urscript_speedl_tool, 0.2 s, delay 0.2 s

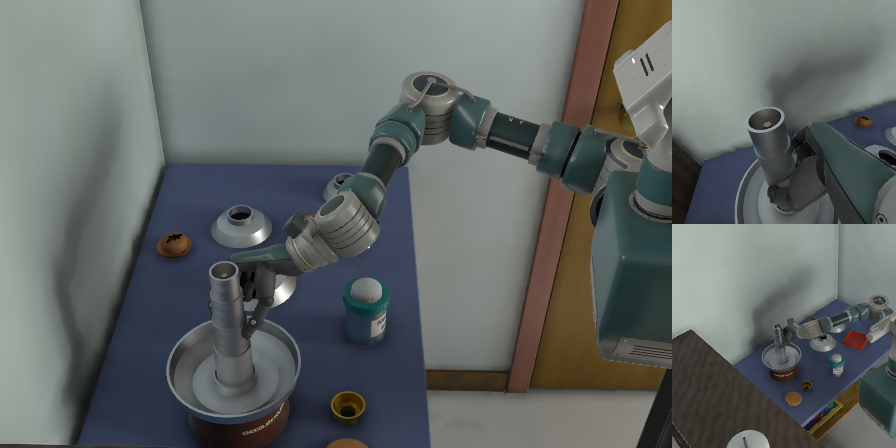R -151 840 824, -40 73 -56, -82 0 58, 30, tips 14 14 124, 14 74 125, 6 45 63, -10 42 56, -22 42 51. Base. Camera 1051, 0 63 78, 100 0 0

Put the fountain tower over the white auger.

speedl(in_tool([-0.002, -0.002, -0.008, 0.00, 0.00, 0.00]), a=5)
rq_move(161)
set_thumb([-0.001, -0.012, 0.000])
set_index([-0.001, 0.012, 0.001])
set_middle([0.000, 0.000, 0.000])
set_ring([0.000, 0.000, 0.000])
set_little([0.000, 0.000, 0.000])
set_base([0.000, 0.000, 0.00])
